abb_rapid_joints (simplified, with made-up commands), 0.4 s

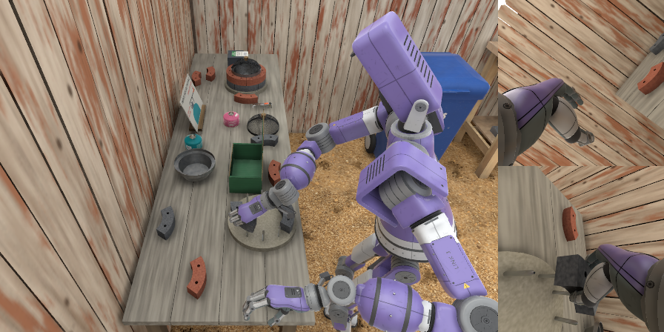R joints 69 4 -90 86 4 -67 27, 495 126 109, 53 -32 -79, 55 83 3, 39, tips 16 19 124, 21 73 125, 5 73 125, -12 72 122. L joints -50 40 44 133 -6 -29 49, 301 498 220, 45 42 -79, -84 -10 -53, 61, tips 15 -9 124, 21 -85 126, 4 -85 125, -12 -85 122. Torso joints 513. Base. Camera 196 895 1109, 25 -70 -67, -94 -34 1
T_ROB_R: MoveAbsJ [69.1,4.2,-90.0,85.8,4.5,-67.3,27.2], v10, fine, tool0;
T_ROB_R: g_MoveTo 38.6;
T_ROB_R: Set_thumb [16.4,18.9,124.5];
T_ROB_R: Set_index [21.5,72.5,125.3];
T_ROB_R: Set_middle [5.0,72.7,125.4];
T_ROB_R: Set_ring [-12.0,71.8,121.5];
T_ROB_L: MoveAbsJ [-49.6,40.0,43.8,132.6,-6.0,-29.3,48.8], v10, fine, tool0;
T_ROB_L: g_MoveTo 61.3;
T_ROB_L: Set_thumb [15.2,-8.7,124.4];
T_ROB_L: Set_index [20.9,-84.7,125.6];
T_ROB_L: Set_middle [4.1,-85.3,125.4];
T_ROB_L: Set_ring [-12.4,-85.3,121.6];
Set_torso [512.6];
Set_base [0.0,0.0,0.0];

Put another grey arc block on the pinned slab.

T_ROB_R: MoveAbsJ [67.7,3.7,-90.0,83.1,4.0,-65.3,27.5], v50, fine, tool0;
T_ROB_R: g_MoveTo 23.6;
T_ROB_R: Set_thumb [16.4,59.9,109.5];
T_ROB_R: Set_index [20.5,49.1,118.2];
T_ROB_R: Set_middle [4.4,60.0,121.3];
T_ROB_R: Set_ring [-12.2,66.6,120.2];
T_ROB_L: g_MoveTo 61.5;
T_ROB_L: Set_thumb [15.3,-8.5,124.4];
T_ROB_L: Set_index [20.9,-85.3,125.1];
T_ROB_L: Set_middle [4.1,-84.6,125.3];
T_ROB_L: Set_ring [-12.4,-85.1,121.6];
Set_base [0.0,-0.2,0.0];
